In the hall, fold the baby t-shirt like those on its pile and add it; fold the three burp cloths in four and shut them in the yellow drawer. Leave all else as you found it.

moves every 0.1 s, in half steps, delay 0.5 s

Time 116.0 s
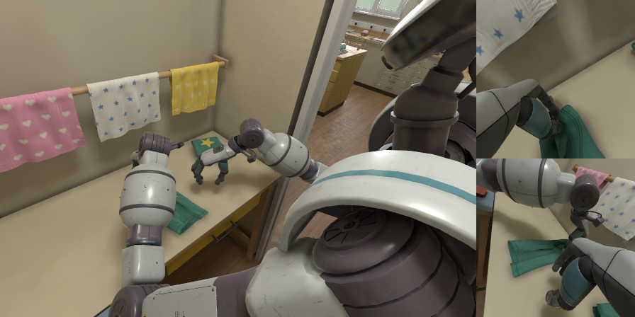C538 R491660421491600499400491500046t521525653i530591655m506591655e623658422 L429670424500600500577500436000t522453654i531433655m504441654e467648297

R486498554503530503500
R487498549503528503500
R487500540501524502500
R488500532503518500500
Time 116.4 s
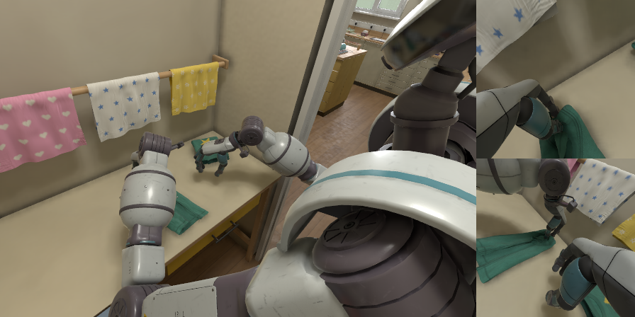C538 R489659435489599503404489527046t521525653i530591655m506591655e621660419 L429670424500600500577500437000t522453654i531433655m504441654e467648297

R491500524503512500500
R495502515501508502500
hold
hold
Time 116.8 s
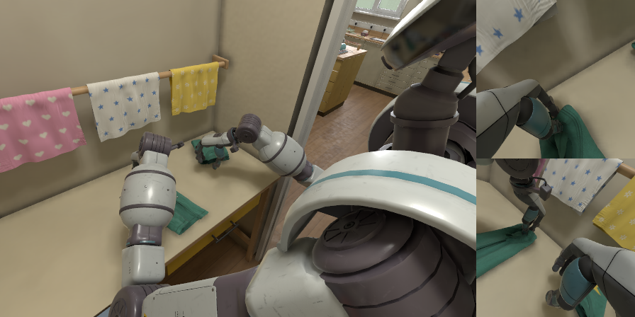C538 R487659445488599505412487546046t521525653i530591655m506591655e616662417 L429670424500600500577500437000t522453654i531433655m504441654e467648297

R500500500502500499500
R500500500
hold
R502502499 L500504500
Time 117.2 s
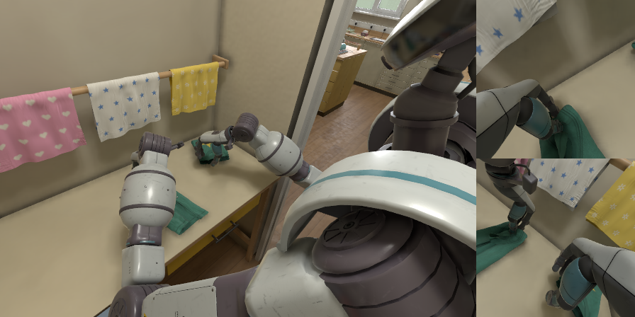C538 R486659449488599507415486551046t521525653i530591655m506591655e614662416 L429670424500600500577500437000t522453654i531433655m504441654e467648297

R502504499e505494493 L502504499e502490496
R502506499e509484489 L502504499e506480495
Re512472487 L500500500500498500500e510470494
Re515466484 L502508499e515466492
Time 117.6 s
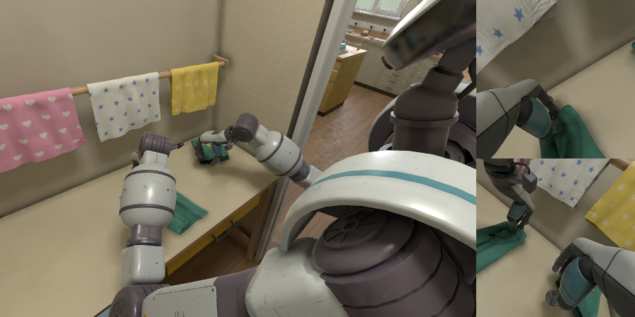C538 R486659449488599507415486551046t521525653i530591655m506591655e614662417 L429670424500600500577500437000t522453654i531433655m504441654e467648297

Re517460483 L502506499e517460493
Re518456481 Le519454491
Re517456480 Le520454493
R502504499e514460482 L502502499e520456496
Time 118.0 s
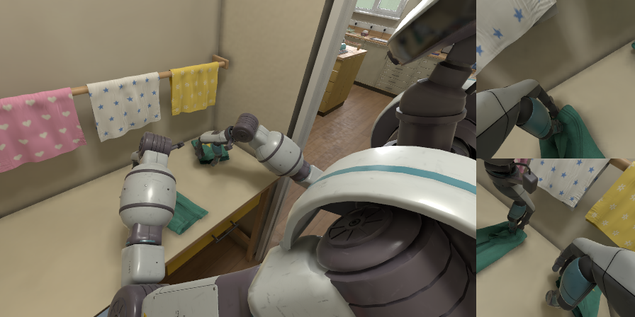C538 R486659449488599508415486551046t521525653i530591655m506591655e616659415 L429671424500600500578500437000t522453654i531433655m504441654e468644296

R502502499e511464485 L500502500e519462497
R500500500e506472489 L500500500e514468498
R500498500e505480493 L500498500e510478499
Re503490497 Le506488498
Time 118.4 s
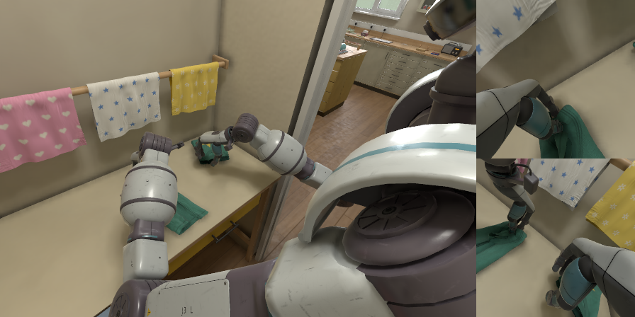C538 R486659449488599508415486551046t521525653i530591655m506591655e619650411 L429671424500600500578500437000t522453654i531433655m504441654e471635295

hold
R498498501
hold
hold
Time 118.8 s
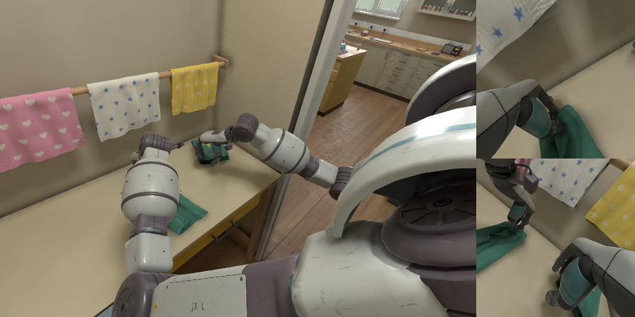C538 R486659449488599507415486551046t521525653i530591655m506591655e621644409 L429670424500600500578500437000t522453654i531433655m504441654e474628294

hold
hold
hold
L500492500501500502500
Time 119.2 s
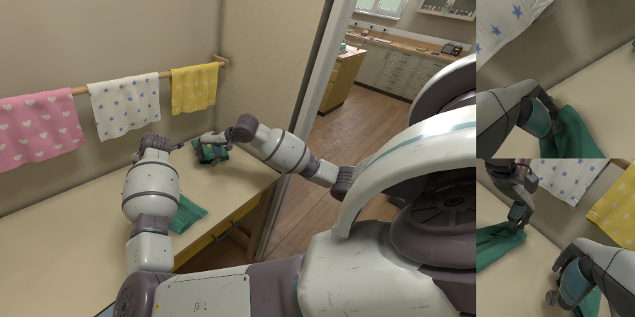C538 R486660449488599507415486551046t521525653i530591655m506591655e621644409 L429671424500600500578500437000t522453654i531433655m504441654e475627294

L503486497503500503500
L506480495504502505500
L509476492505502506500
L511470491507502508500
L514468488508500509500
L517468485509500511500
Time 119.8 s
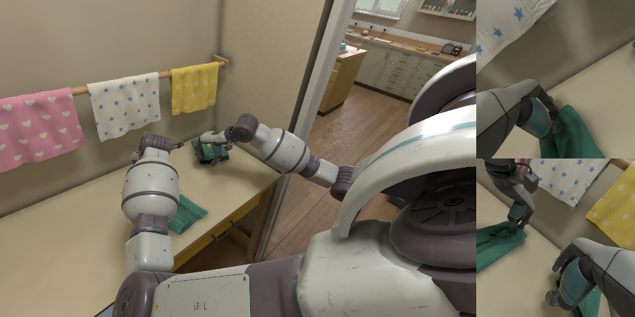C538 R486659449488599507415486551046t521525653i530591655m506591655e621644409 L429670424499600500578501437000t522453654i531433655m504441654e475627294

L521468482511502512500
L526468478511502512500
L530472474511502512500
L536476471511502512500
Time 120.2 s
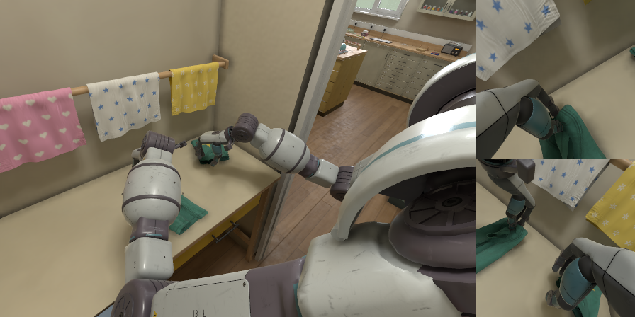C538 R486659449488599507415486551046t521525653i530591655m506591655e621644409 L431664422494600505577507436000t522453654i531433655m504441654e475629289

L540480467509502513500e513514448
L543482465510502515500e516514446
L543484465512502514500e519516446
L542492466511502512500e523516448
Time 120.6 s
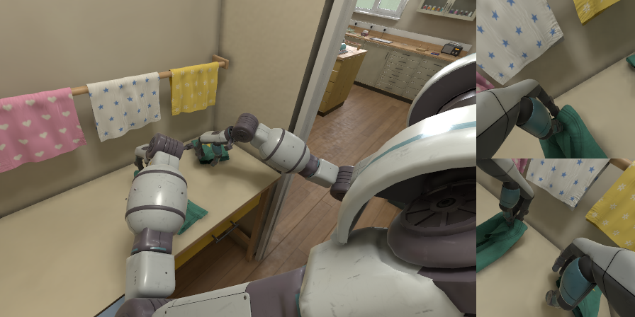C538 R486659449488599507415486551046t521525653i530591655m506591655e621644409 L435657418486598512575519437000t523453654i531433655m504441654e477631280

L539498469511502512500e526516451
L536500471512502514500e529514451
L534508472511502512500e529514451
L533512477512502514500e531514454
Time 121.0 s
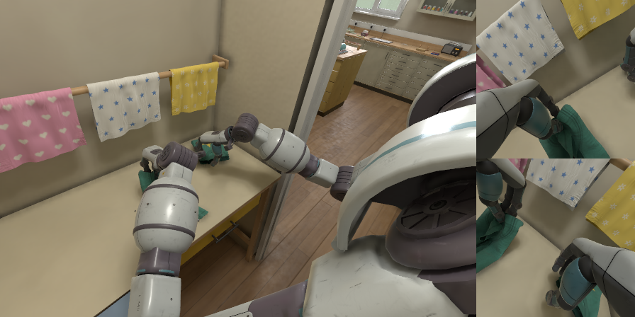C538 R486659449488599507415486551046t521525653i530591655m506591655e621644409 L443653412476595521571531438000t523453654i531433655m504441654e480635268

L533514477512504514500e534514454
L531518475512504514500e536516453
L527518476513502512500e537514454
L528520478513502512500
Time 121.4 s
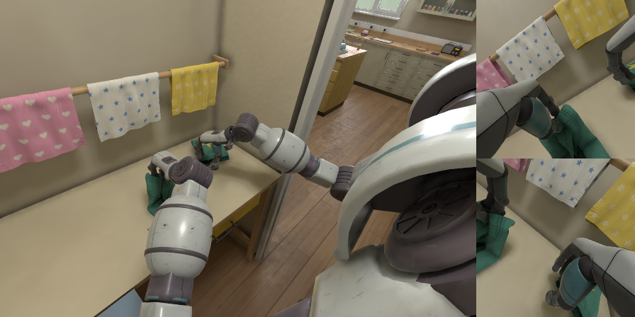C538 R486659449488599507415486551046t521525653i530591655m506591655e621644409 L451652405468590529567543440000t523452654i531433655m504441654e486638258

L528518478512504514500
L530526476511504512500
L527528479509502511500
L524528482511500509500
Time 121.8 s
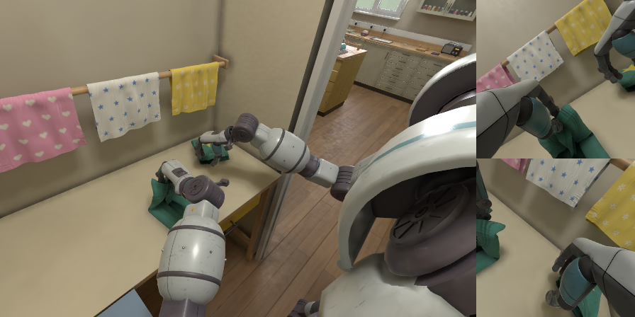C538 R486659449488599507415486551046t521525653i530591655m506591655e621644409 L457655400460584537561554442000t523452654i531433655m504441654e494641248

L521530484509500508500
L518528487507502508500
L514522488505502506500e521504484
L511518491504500505500e515502487
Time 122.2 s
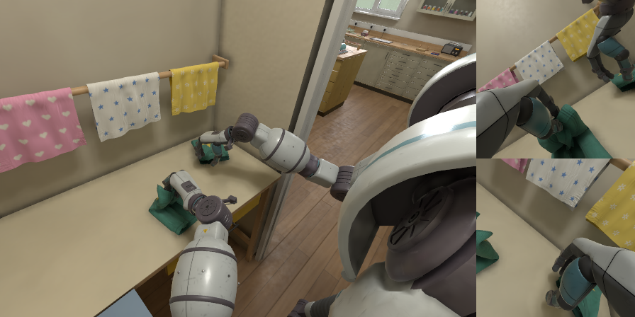C538 R486659449488599507415486551046t521525653i530591655m506591655e621644409 L463659396454577545555564446000t523452654i531433655m504441654e502643240

L506516492503500503500
L503508497
L502504499
hold
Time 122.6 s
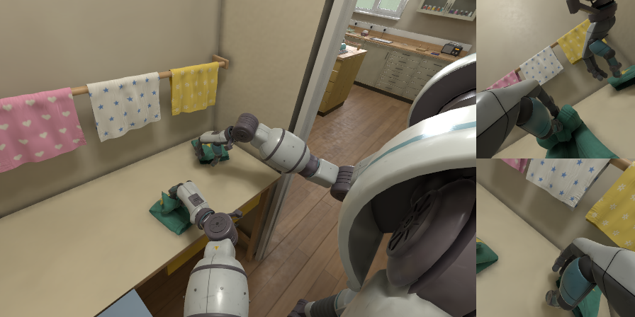C538 R486659449488599507415486551046t521525653i530591655m506591655e621644409 L467664393450571550550570449000t523452654i531433655m504441654e510645236

hold
hold
hold
hold
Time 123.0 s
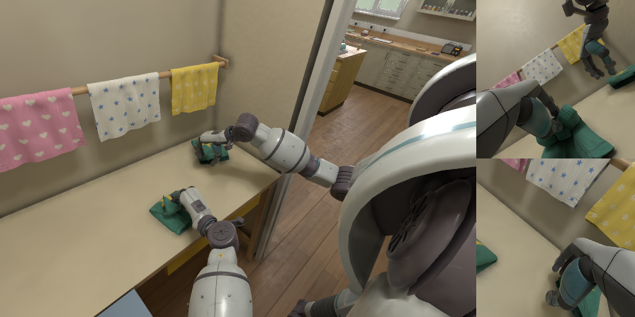C538 R486659449488599507415486551046t521525653i530591655m506591655e621644409 L469667392449570551549572450000t523452654i531433655m504441654e512646234

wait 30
R495498497500496500500 L500500500501500502500
R489498494500492500500
R484496490500488500500
R480496486499486498500 L498500501
R474496483499482498500
R467496478499476498500 L498500501
R463496476499472498500 L498500501
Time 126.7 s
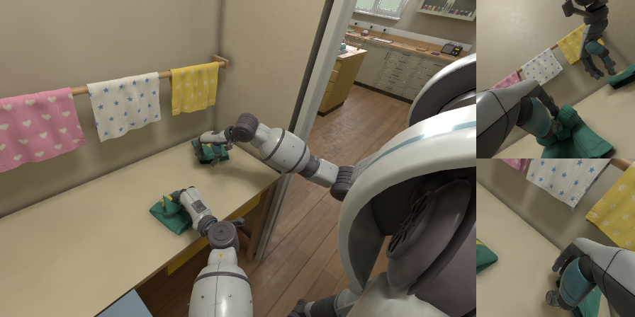C538 R485659448488599507414486550046t521525653i530591655m506591655e620643410 L469667392449569551548572451000t523452654i531433655m504441654e512646234

R461496473499470498500
R461496470499468498500 L498500501
R458496467499468498500 L498500501501500502500
R460498466499468498500 L497500500
